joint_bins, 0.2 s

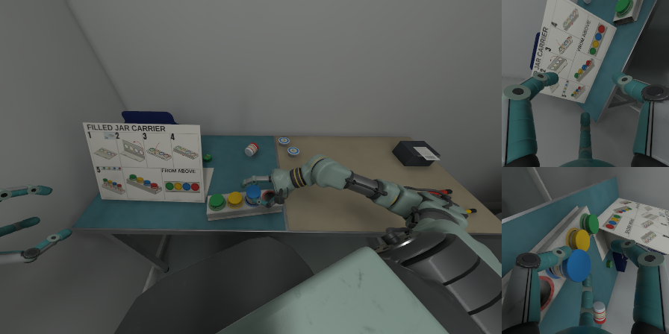R joints 10 62 -22 132 91 -53 46, 409 -180 106, 43 72 -55, 83 -7 56, 64, tips 0 -32 146, 44 25 147, -31 22 149. L joints 57 94 -51 137 102 -44 78, 418 285 267, 62 -53 -57, -78 -48 -41, 90, tips 0 53 147, 46 -27 146, -46 -27 147. Torso joints 348. Base. Head -24 46. Camera 97 -33 583, 63 -28 -72, -41 -91 0

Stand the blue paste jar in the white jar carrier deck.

124 129 129 131 124 130 130 89 128 128 128 128 128 128 128 128 128 128 128 128 128 128 128 128 162 128 128 128 128 128 128 128 128 128 128 128 128 128 128 128
